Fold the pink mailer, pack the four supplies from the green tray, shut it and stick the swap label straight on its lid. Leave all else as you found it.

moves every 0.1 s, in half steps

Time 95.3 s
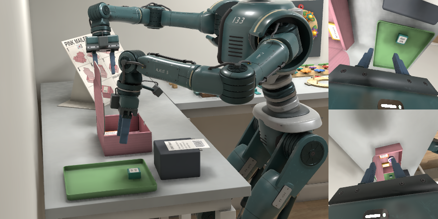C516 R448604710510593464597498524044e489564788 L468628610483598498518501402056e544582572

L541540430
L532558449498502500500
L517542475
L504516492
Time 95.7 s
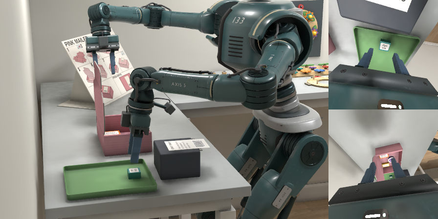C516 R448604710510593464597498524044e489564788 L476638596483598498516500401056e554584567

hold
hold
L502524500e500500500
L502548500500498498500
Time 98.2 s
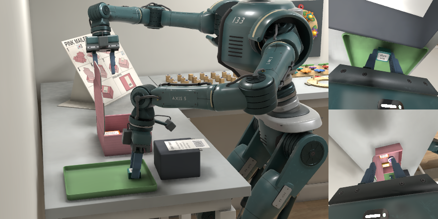C516 R448604710510593464597498524044e489564788 L476649596483599497517500401034e554587568

hold
hold
L498456502
L496414506
L485404521500498502500
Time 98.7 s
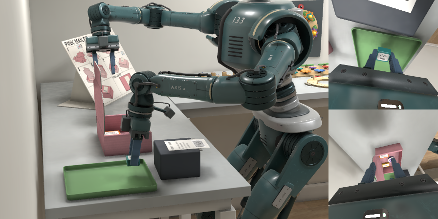C516 R448604710510593464597498524044e489564788 L475638597483599497517500401034e554584568

L474422541
L461450566500498500500
L454474584e428492541
L464490596500498498500
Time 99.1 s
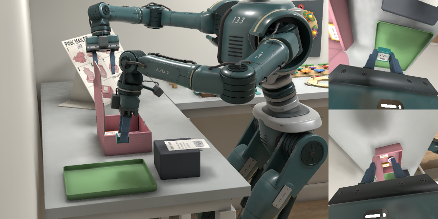C516 R448604710510593464597498524044e489564788 L467628612483598497518500402034e542582573

L479494599500498500500
L495498604
L505498604
L509498605500498500500
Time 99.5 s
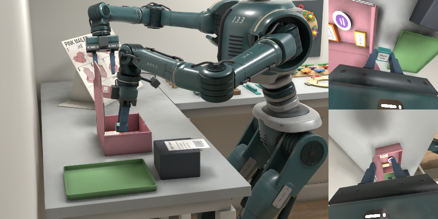C516 R448604710510593464597498524044e489564788 L466628634483599497519500402034e530583583

L509498605e454502552
L509498605e453498556
L509498605500498500500
L509500605
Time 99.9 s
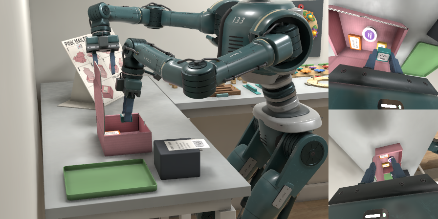C516 R448605710510593464597498524044e489564788 L468627657483599496521500402034e520584595

L509500605
L509500605502498500500
L507506600
L502524580
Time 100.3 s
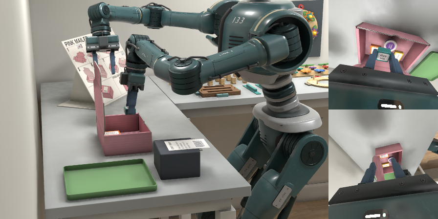C516 R448604711510593464597498524044e489564788 L470628676483599496522500402034e512585612

L497544560
L493558532
L489562512e503520512
L490558500
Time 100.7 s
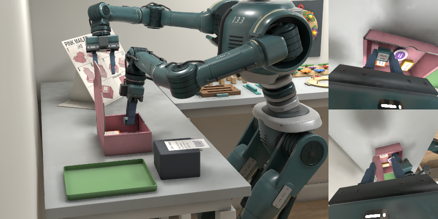C516 R448604710510593464597498524044e489564788 L468639684484599496522500402034e511590619

L492550498
L494546498
L492538498500500500511
L496522500
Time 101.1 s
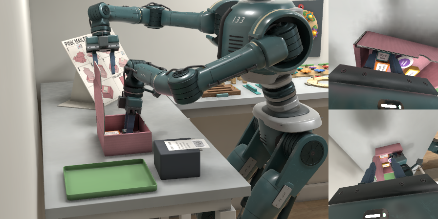C516 R448605710510593464597498524044e489564788 L467649684484599497522500402035e512594620

hold
L500500500
hold
hold
L508456502500502500500
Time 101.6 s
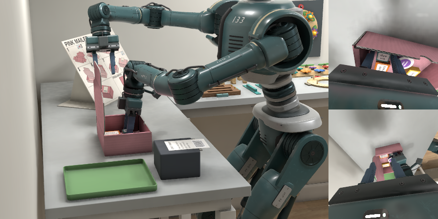C516 R448605710510593464597498524044e489564788 L467649684484599496522500402045e513594620

L514412503500508502500
L516398501500524502500
L516410493500538502500e493452472
L509424472500544502500
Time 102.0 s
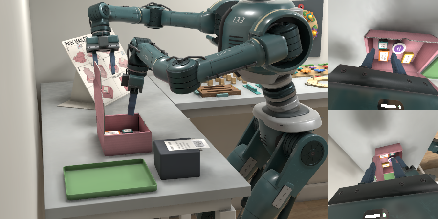C516 R448605711510593464597498524044e489564788 L470628683481598500501501400045e511586616

L506438452502546502500
L503450436502548500500
L499456426500548500500
L498458422500548502500
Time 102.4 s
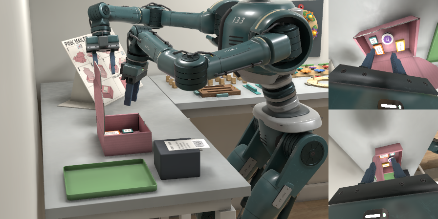C516 R448604710510593464597498524044e489564788 L470618669481598508467501406045e515580602

L500458422502548502500
L502458420502548502500
R496498498 L500458420500548502500
R479490487492500500500 L500458422500548502500
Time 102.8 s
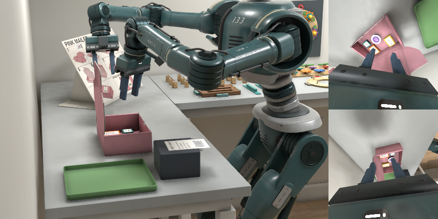C516 R447604710510592463597498524044e489564788 L470608652483597515436501423045e524576588

R459486476484502499500 L500458422500548502500
R455504472482502499500e487508477 L498460422502550502500e519492479
R461524472482502501500 L491460428502550502500e527480471
R477524483488502501500 L475470441502548502500e509472488
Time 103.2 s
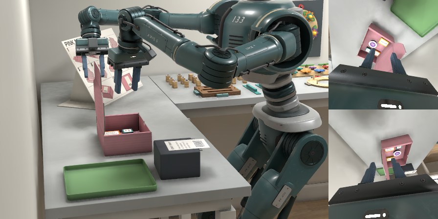C516 R438606704510587452597501522044e486566784 L469600635488597522413500451045e531573581

L452478454500546504500
L433500471500542502500
L425518481500534502500
L450520490500520502500
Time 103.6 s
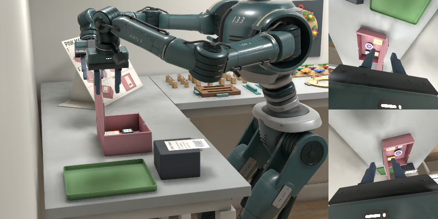C516 R438606704510587451598502522044e486567783 L456600629494596526403500477045e525571586

hold
L498502500
hold
R500502498500500500494 L498504502498500500493
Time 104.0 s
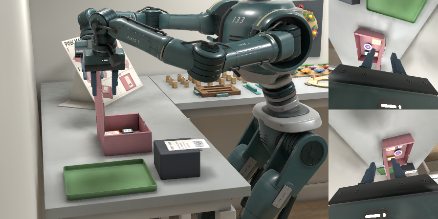C516 R438606704510587451598502522044e486567783 L455601629493597525402499478045e524571587

R500514490 L498514504
R503528482500500500489 L498524506500500500489
R503536480 L498530508
R503534478500500500494 L496530508500500500494
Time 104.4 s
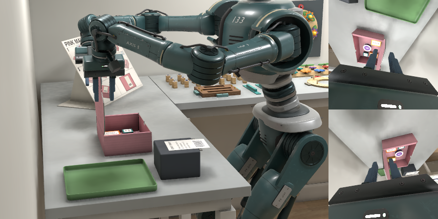C516 R438611701510587451598501522032e485570782 L454605630493597525402499478032e524573588

R503534478 L496530508
R503532480 L498528506
R503520488 L498516504
L498504502500498502500
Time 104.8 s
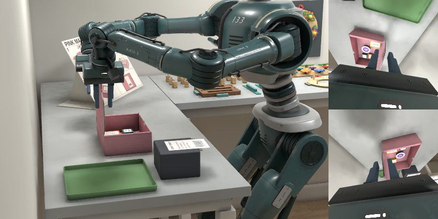C516 R439617697510587451598501522026e484572780 L453610632493597525402499478026e524575588

L500500500
hold
hold
R500500500500500500474 L500500500500500500474
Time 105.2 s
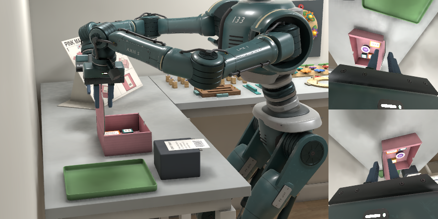C516 R439617697510587451598501522026e484572780 L453610632492597525403498477026e524576588

hold
hold
hold
hold
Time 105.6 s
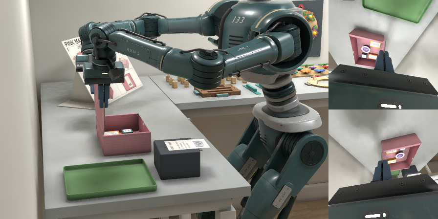C516 R439617697510587451598501522002e484572780 L453610632492597525403498477002e524576588

hold
R500500500500502500500 L500500500500498500500
R506500500500516502500 L506500502500486502500
R512500503500530504500e516490535 L512500505500470502500
R516500503498536504500e518488537 L514502507500464504500e519502479
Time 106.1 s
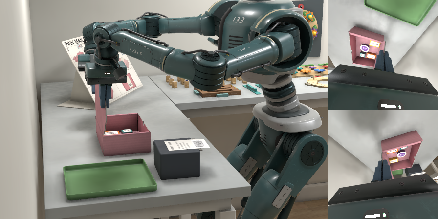C516 R441617697503586450599503511002e486572783 L455611632489596524406497467002e526576586

R516500501498536504500e515490529 L514502507500464504500
R516500499498536504500e517492529 L514502507500462504500
R516502497498538502500e511492519 L514502507500462502500
R514502497498538502500 L514504507500462504500
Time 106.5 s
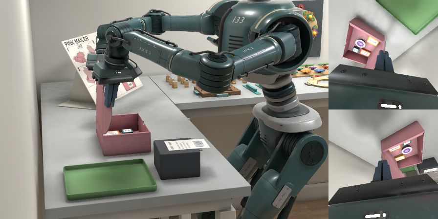C516 R444618697487585449598505483002e490570790 L458611633480596520418494443002e530577582

R516502497498538504500 L514504509502462506500
R516504497496536506500 L514504509502464506500
R516504495496536508500 L514506511502464508500
R516504493496536508500 L514506511502464510500
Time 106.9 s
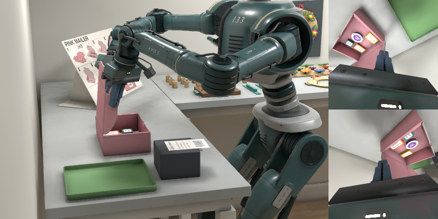C516 R448618697470583453590508457002e492569793 L461611635470594514437491422002e532578580

R516506493494536508500 L514506511502464510500
R516508493494536508500 L513508513502464510500
R516508493494536508500 L513508513504464510500
R516508491492536508500 L511508513504464510500
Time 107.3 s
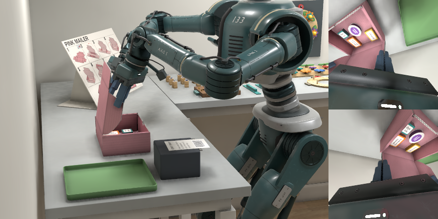C516 R451619696454578458577511437002e491572792 L463612637460591507458489410002e534580579

R514508491492534508500 L511508513504464510500
R514508491490534508500e485518473 L511510513505464512500
R514510491490534508500e483520469 L511510513505466512500
R515510489490534510500e482526463 L509510512505466514500
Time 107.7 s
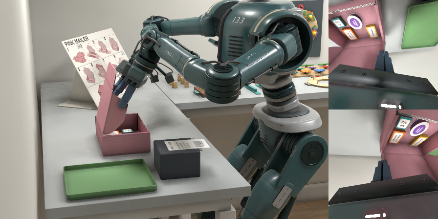C516 R454620694439572466557510418002e488576787 L466614640451587499484490402002e533583580

R513510489488534509500e484532459 L509510514505466514500
R511510488488534507500e484532459 L507510514507466514500
R511510488488532507500e484528453 L507510514507468514500
R511510488486532507500 L507510512507468514500
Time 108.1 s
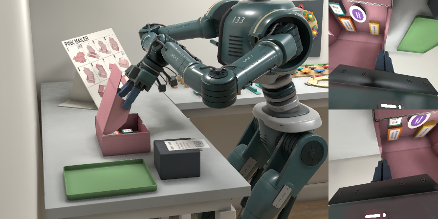C516 R457622691425563478531503405002e485583778 L468616643442581490513497401002e532587583

R511512488486530509500 L507512512509470516500e489516520
R510514492487524515500 L510516510505476520500
R510518496489514522500 L514520509499486526500
R512522501493506528500 L516524505495494530500
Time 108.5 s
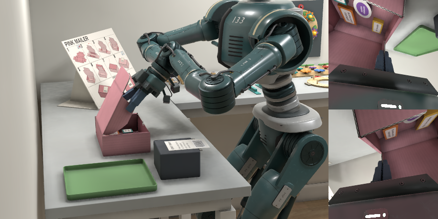C516 R458624690417553485515496401002e484590770 L470618645435574483529504404002e531592585

R512526503495500532500 L518528503490500534500
R512526505500492534500 L518530501484506533500
R510524506505490532500e506514502 L514528499483510529500
R506516504505492518500 L508518498487508515500
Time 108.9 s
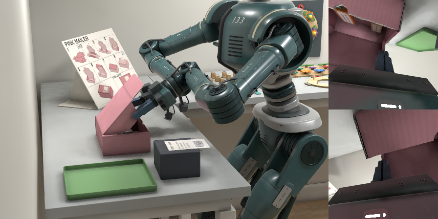C516 R461629691407531481518496402002e486596770 L474623646419555480526504404002e536598584

hold
L500502500498500500500
hold
hold
L498500498498500500514
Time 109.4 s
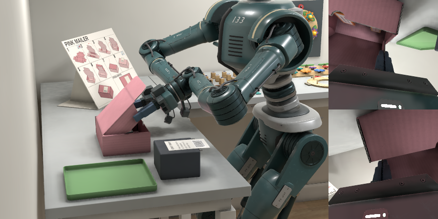C516 R461630691405525480521498402002e487596770 L475625646415550481524502403003e537598583

L504496496
L530480503498500500500
L554466506496500496504e492492502
L545464490489506481500e495468486
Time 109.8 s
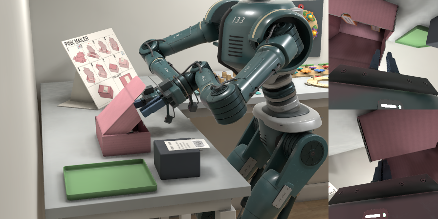C516 R461630691406526480521498402002e486596770 L481621646416550480523501403020e537597583

L522466467479514467504
L506464460476516461500
L502460466476516459503
L497454478478516459500
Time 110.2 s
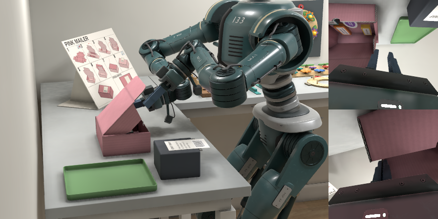C516 R461630691406526479521498402002e486596770 L484613640429568479510480402027e537585578

L495450488478518461504e474438509
L492450502478522463500e467422515
L489450514478528465504e467408519
L489454526481534469500e475412521
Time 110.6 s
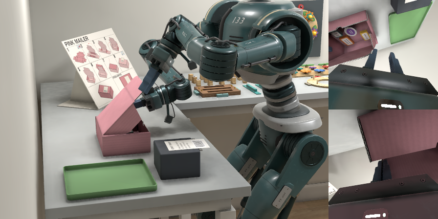C516 R461630691406526479521498402002e486596770 L481601640448582478482463409035e531569580

L488460536485538475503e479432523
L488468541487542479500e479458525
L484474545489544479504e477476527
L480484545491544482500e477482531
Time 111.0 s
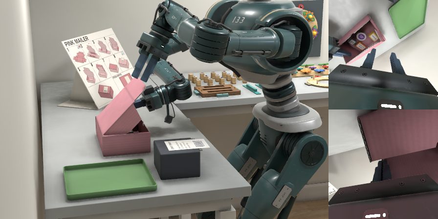C516 R461630691406526479521499402002e486596770 L479595648455588484453461421042e526558586

L476492547489544481503
L474502547489544481500
L470508549489546481504
L468510547489546481500
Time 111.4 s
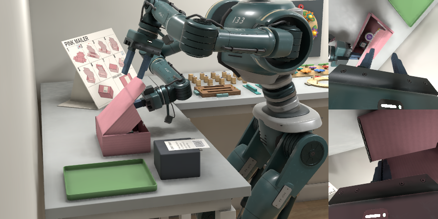C516 R461630691406526479521499402002e486596770 L473594658463592490425464445049e520557594

L470510547489544481503
L470510549491544482500
L474514545491542484500
L499526532494528490500
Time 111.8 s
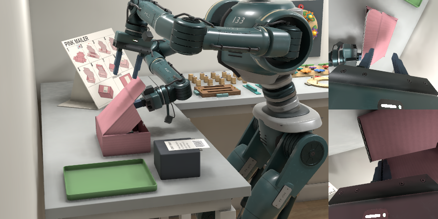C516 R461630691406526479521499402002e486596770 L467597669475596494406474477052e514557605

L525540515
L532548505
L522552503
L508558500
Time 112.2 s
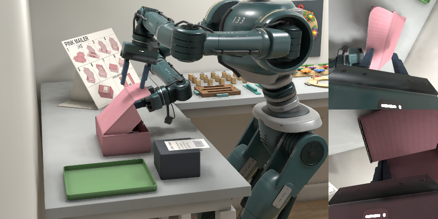C516 R461630691405525479521499402002e487596770 L473607671475597494406474479052e513561604

L494560498
L478556493e500520498
L466548490498498502500
L470532491495498512500
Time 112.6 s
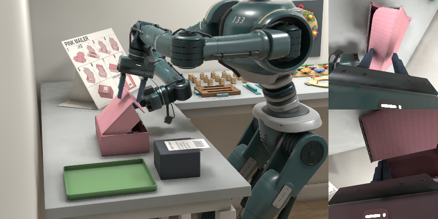C516 R461630691405525480520499402002e486596769 L468617669474596494406474479052e513566604

R502502500498500498500 L480518495495500520487
L486510495495500526500
L486504495495498528481
L486500495495498528500
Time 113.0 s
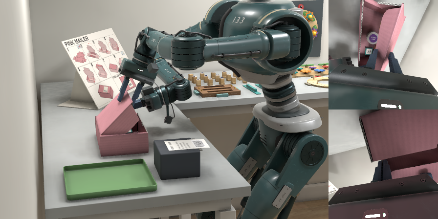C516 R461630691405526481520499402002e486596769 L466619669458590490412457480030e513567603

L486500497495500524490
L490500498497500516490
hold
hold
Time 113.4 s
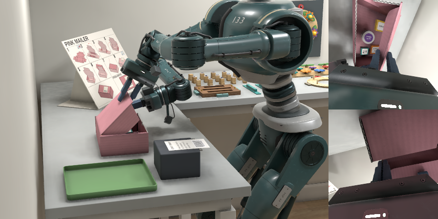C516 R461630691405526481520499402002e486596769 L465618669450586489416448482020e514567603

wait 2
R498500502500500498514
R502498504500502498500
R525490513500502494500
R553484518501502488500
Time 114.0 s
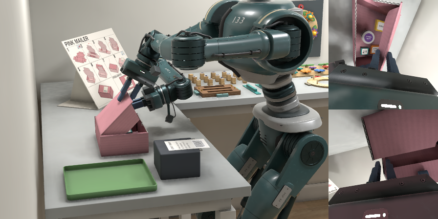C516 R463630692406528482519499402016e487596770 L465618669450586489416448481020e514567603

R567482521503500486500e502502504
R563482525503500486500e502500504
R532482548507508482500e503488530
R497484566511514476503e510476550 L500504500498500502500
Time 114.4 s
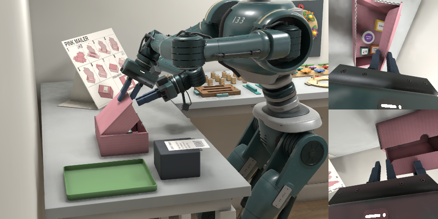C516 R475625699409539485517500401016e487596773 L465618669450586489416448481020e514567603

R477482559513514469500e506460552 L506512500495498514500
R474482539514510461506 L512524501495498526500
R475480525508500460500 L516530503495500530500
R477480517498490464503 L516530503495500532500
